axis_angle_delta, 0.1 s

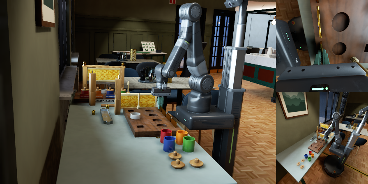R 318 0 55, 0 0 -100, 100 -2 0, 4. Base. Camera 820 1559 503, -22 -95 -22, -98 21 4

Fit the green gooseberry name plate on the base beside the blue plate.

position: 0.0 -0.1 -0.4; rotation: 0.31 0.95 -0.09 0.4; gripper: 0.0
base: 0.0 0.0 0.0
